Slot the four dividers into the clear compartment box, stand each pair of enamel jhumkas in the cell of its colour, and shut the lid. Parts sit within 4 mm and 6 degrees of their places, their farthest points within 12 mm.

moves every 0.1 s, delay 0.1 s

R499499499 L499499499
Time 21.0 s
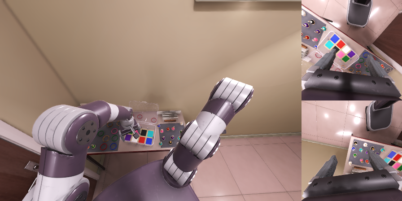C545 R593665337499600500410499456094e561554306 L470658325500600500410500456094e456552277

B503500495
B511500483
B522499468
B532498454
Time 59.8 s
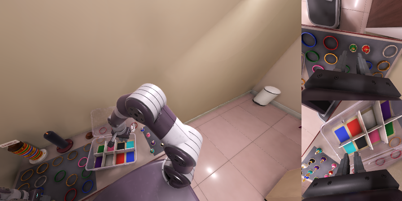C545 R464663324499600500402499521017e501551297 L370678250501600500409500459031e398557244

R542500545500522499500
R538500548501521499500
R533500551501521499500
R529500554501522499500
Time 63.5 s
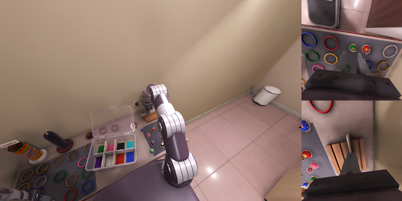C545 R495686394500600500456500590002e510583342 L370678249500600500409500459031e398557243

R500469497
R500457493500498500500
R499452481500494499500
R498454469500491499500
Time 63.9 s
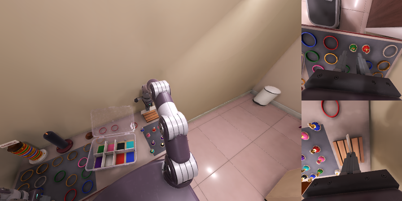C545 R494669390500600501452499588002e511571334 L370678249500600500409500459031e398557243

R496463456499487500500
R495475445498483500500
R495487440499481499500
R494495439499481499500
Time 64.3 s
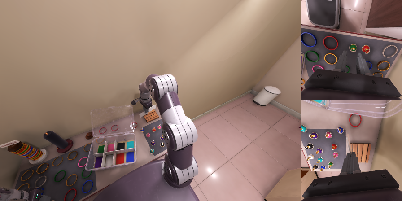C545 R492657369500600501433499574002e512556318 L370678250500600500409500459031e398557244

R491498439498480500500
R487499440498479500500
R483500441499478500500
R479500443499477500500
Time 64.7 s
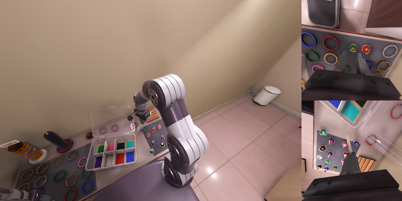C545 R486657343501600501413500550002e512549302 L370678250500600500409500459031e398557244

R473500447498476500500
R468500452498476500500
R466501457498476501500
R465502461498477501500
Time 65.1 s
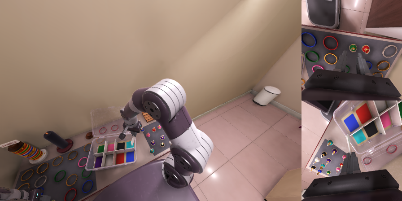C545 R472657322501600501401501515002e508547293 L370678250500600500409500459031e398557244

R468504467499481500500
R473507473499484501500
R479511479499487501500
R486513486499491501500
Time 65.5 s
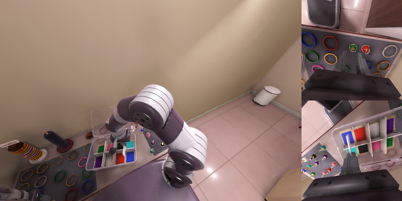C545 R459660310502600501400502490002e500550290 L370678250500600500409500459031e398557244

R493512492499495501500
R497509496
R499504499500499500500
R501501500
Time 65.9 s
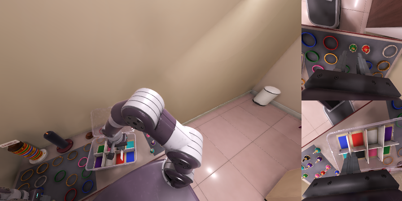C545 R457665308501600500401501486002e496552290 L370678250500600500409500459031e398557244

hold
hold
hold
R501506500500500501500
R501513500
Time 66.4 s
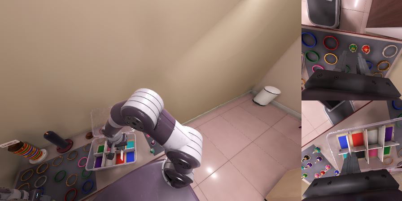C545 R457666308501600500401501485002e496553291 L370678250500600500409500459031e398557244

R501518500
R501520501500500501500
R501521501
R501520500
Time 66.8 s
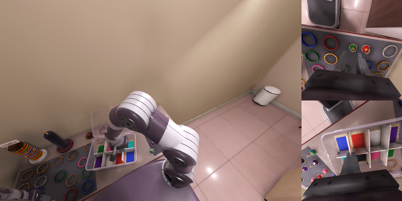C545 R457675309500600500401500485002e491557293 L370678250500600500409500459031e398557244

R501518499
R501516499
R501515500
R501513500
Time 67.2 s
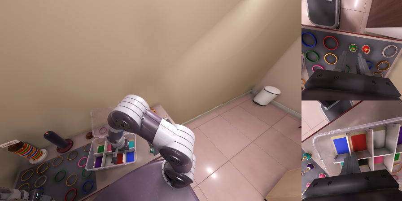C545 R457682309500600500401500485002e486562295 L370678250500600500409500459031e398557244

R501511500
R501510500
R501507500
R501505500
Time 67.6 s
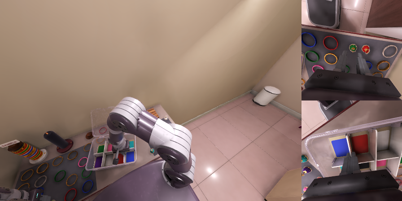C545 R457686309500600500401500486002e484565296 L370678250500600500409500459031e398557244

R501504500
R501504500
hold
hold
L499504499
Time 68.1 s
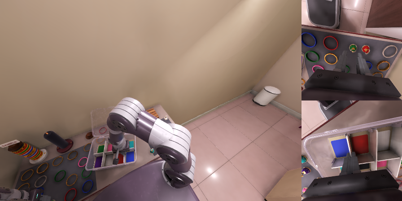C545 R457687309500600500401500485002e483565297 L370678250500600500409500459031e398557244

L498510498
L498514498
L499516498
L500515499
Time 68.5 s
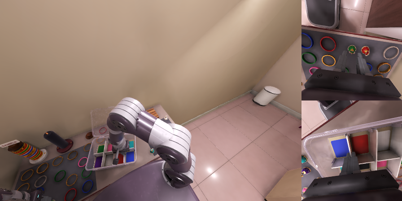C545 R457687309500600500401500485002e483565297 L369683249501600500409501459031e393562244

L500512500
L501507501
L501503501
L501501500
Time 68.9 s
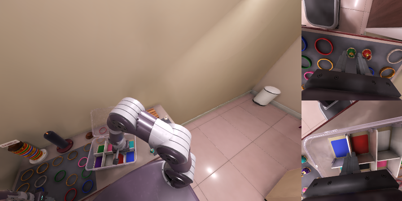C545 R457687309500600500401500485002e484565297 L369688249501600500409500458031e390565245

R501504500500500500515 L501500500500499500469
hold
hold
hold
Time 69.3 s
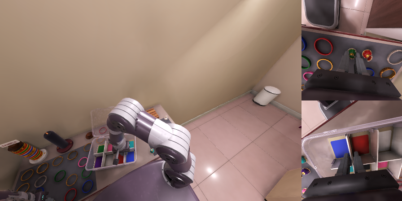C545 R457688309501600500401501485017e483566297 L369688249501600500409501458019e391565245

R501498500 L501498499
R501494500 L501492499
R502487500 L502483501
R504477501 L505469505500501500500
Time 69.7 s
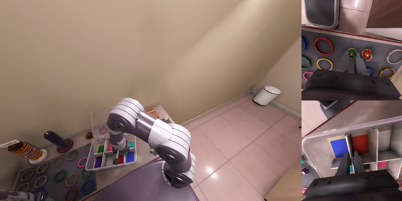C545 R457686309500600500401500485017e485564296 L369686249500600500409500458019e393562244

R507470504 L510458512500502500500
R515470511500498500500 L520458526500504500500
R523476520500497500500 L529465539500505500500
R532485530500497500500 L535476549501506499500
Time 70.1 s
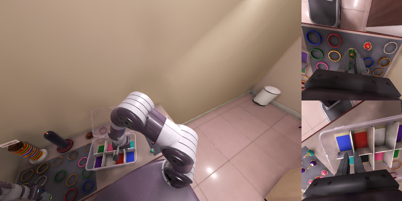C545 R461674313500600500401500484017e495556296 L375670258499600499408499462019e409550248

R539494536501496500513 L539487555501507499500
R542499539501495500500 L540494557501507499500
R543500539501495500500 L541498557501507499500
R541501536501496499500 L540500555501507499500
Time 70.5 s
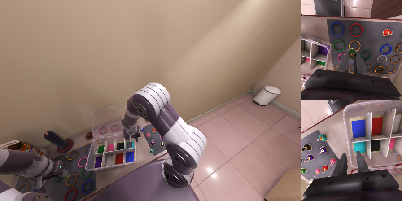C545 R478671328498600500403498477030e505554303 L391664281499600499404499471019e420548259

R537502532501496499500 L539500553501507499500
R530505527501497499500 L534499547502506499500
R525509522501498499500 L529500540501505499500
R518512515501498499500 L523500531501504499500
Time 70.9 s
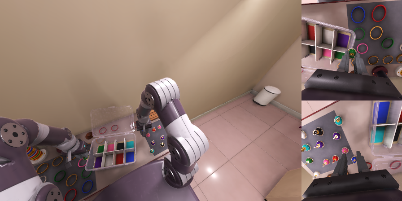C545 R492673341498600500404498473030e511556310 L407664303499600499402499481019e427550269

R511514509 L518499524501503499500
R505512504 L512499517501502499500
R502507501 L507500510
R501503499 L504500503
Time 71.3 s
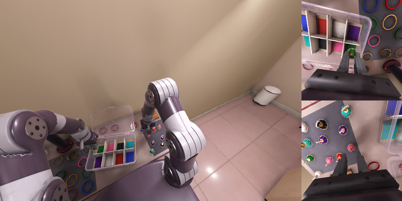C545 R496679344499600500404499471030e511559315 L413664312500600500401500485019e429552273

hold
hold
L500500500500501500500
L500500500
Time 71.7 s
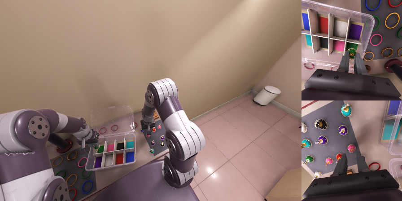C545 R496679344499600500404499471030e511559315 L414664313500600500401500485019e429552274

hold
hold
hold
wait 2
R499499499
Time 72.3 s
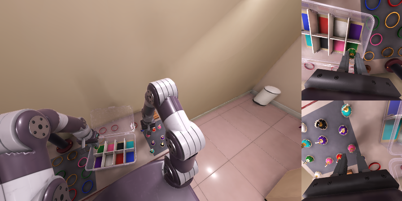C545 R496679344499600500404499471030e511559315 L414665313500600500401500485019e429552274

hold
hold
hold
R501503499500499500500 L500506498
R500506499 L499514498
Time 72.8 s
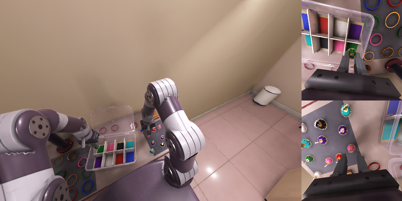C545 R496679344499600500404499471030e510559315 L414665313500600500401500485019e429552274

R500510499500499499500 L498524498
R500513498 L498531498
R500514498 L499532498
R500511499 L500527499
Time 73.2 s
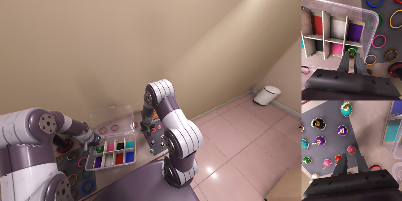C545 R496685344500600500405500470030e508563318 L413677312500600499401500485019e426560282

R500509499 L501521499
R501506499 L501515499
R501504499 L500510498
R500502499 L500506499
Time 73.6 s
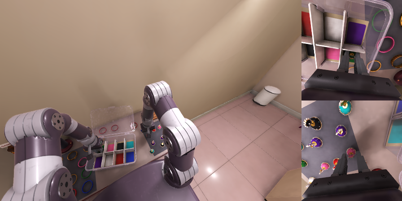C545 R496688344500600500405500470030e507566320 L413686312500600500401500485019e424565286

R500501499
R500500499500500500470 L501500499500500500511
hold
L500499499
